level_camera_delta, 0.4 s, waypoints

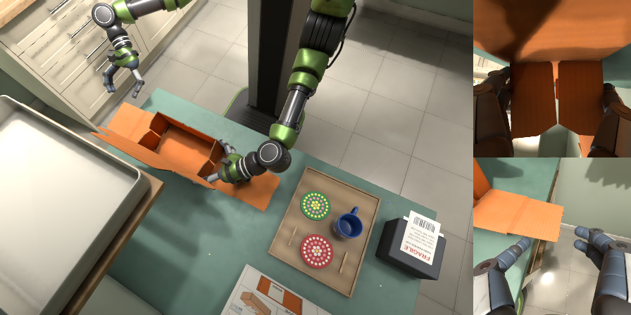R -446 682 568, -27 67 -70, -96 -15 23, 67, tips 0 -42 142, 12 42 144, -12 42 144. L -121 707 304, -68 55 49, -55 6 -83, 126, tips 0 86 139, 12 -66 146, -12 -63 149. Base. Camera 753, -5 91 40, 100 5 0

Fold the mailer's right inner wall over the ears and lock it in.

R477544485493491501501t500500500i500500500m500499499 L499498498506500496492t500468511i500548498m500525503 B500500500
